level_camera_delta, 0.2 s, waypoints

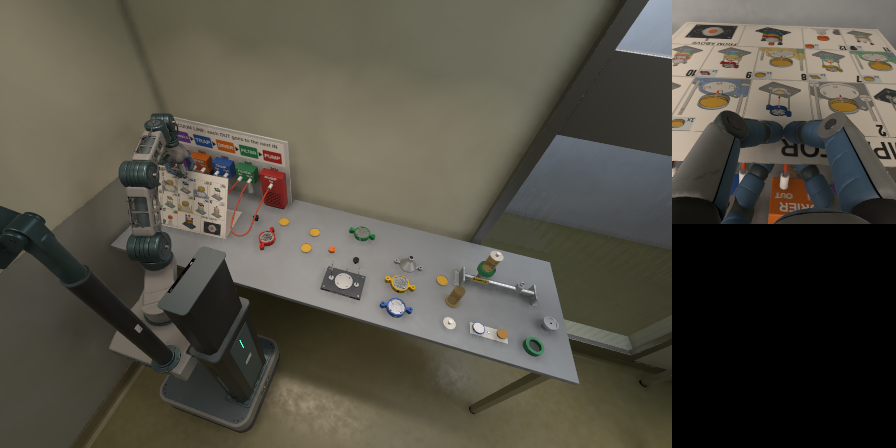R -654 931 1106, 0 100 -1, -57 1 82, 18, tips 0 -14 155, 13 0 156, 0 22 157, -21 0 157. Base. Camera 1183, 5 75 67, 100 -6 0

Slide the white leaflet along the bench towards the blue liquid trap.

R501490505501500500531t500482502i518500501m500514500r487500500 B500500500
